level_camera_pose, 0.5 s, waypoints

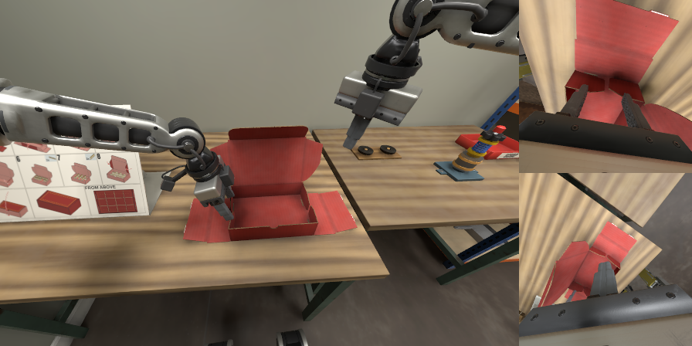R 194 196 318, -4 99 10, 75 9 -65, 0. L -80 364 283, 26 96 3, -8 -1 100, 62. Base. Head -6 42. Camera 428, 0 67 74, 100 0 0
R548549330496599510575509435000 L480591321526596503492499600062 B500500500 E500500

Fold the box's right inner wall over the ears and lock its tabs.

R564578327483599501598517490000 L479593321526597502492500600062
